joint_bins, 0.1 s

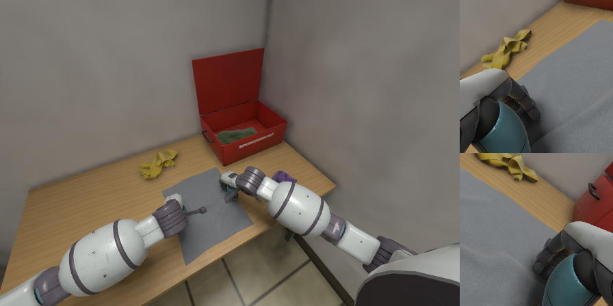R joints 23 36 -41 114 19 -66 31, 562 -111 821, 2 0 -100, 95 32 2, 57, tips 22 21 153, 30 97 155, 6 100 154. L joints 36 42 -67 122 4 -89 84, 496 115 821, 1 1 -100, -97 -26 -1, 60, tips 21 -18 153, 30 -97 155, 6 -99 154. Torso joints 563. Base. Head -12 45. Camera 113 -17 1546, 69 -15 -71, -21 -98 0

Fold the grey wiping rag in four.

128 128 128 128 128 128 128 146 128 127 128 128 128 128 128 128 128 128 128 128 128 128 128 128 141 128 128 128 128 128 128 128 128 128 128 128 128 128 128 128
